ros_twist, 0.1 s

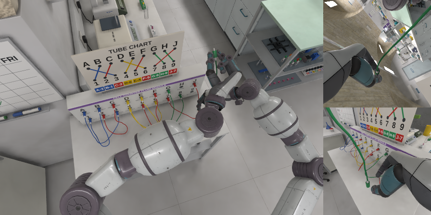R 773 -292 1089, -27 42 -87, 84 54 -1, 18, tips 21 31 154, 23 85 155, 9 54 92. L 812 -268 1481, 99 1 16, 0 100 -6, 0, tips 21 -42 153, 24 -70 155, 9 -55 78. Base. Camera 427 47 2002, 42 -13 -90, -29 -96 0

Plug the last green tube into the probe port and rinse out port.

right_twist: {linear: {x: 0.000, y: 0.000, z: 0.000}, angular: {x: 0.00, y: 0.00, z: 0.00}}
right_gripper: {position: 0.017}
right_thumb: {thumb_x: 0.000, thumb_y: 0.000, thumb_z: 0.000}
right_index: {index_x: 0.000, index_y: 0.000, index_z: 0.000}
right_middle: {middle_x: 0.000, middle_y: 0.000, middle_z: 0.000}
left_twist: {linear: {x: 0.000, y: 0.000, z: 0.000}, angular: {x: 0.00, y: 0.00, z: 0.00}}
left_gripper: {position: 0.000}
left_thumb: {thumb_x: 0.000, thumb_y: 0.000, thumb_z: 0.000}
left_index: {index_x: 0.000, index_y: 0.000, index_z: 0.000}
left_middle: {middle_x: 0.000, middle_y: 0.000, middle_z: 0.000}
cmd_vel: {linear: {x: 0.000, y: 0.000}, angular: {z: 0.00}}
